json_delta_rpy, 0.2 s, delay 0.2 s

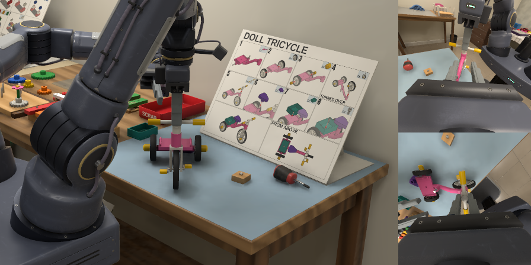R 388 -114 164, 0 0 -100, -70 -71 0, 17. L 457 -21 168, -58 -77 -26, -81 58 8, 30. Base. Camera -520 -1000 618, 69 63 -36, 68 -73 3

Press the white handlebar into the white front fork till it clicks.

{"right": {"position": {"x": 0.0, "y": -0.1, "z": 0.0}, "rotation": {"roll": 0.2, "pitch": 0.0, "yaw": 0.0}, "grip": 0.29}}
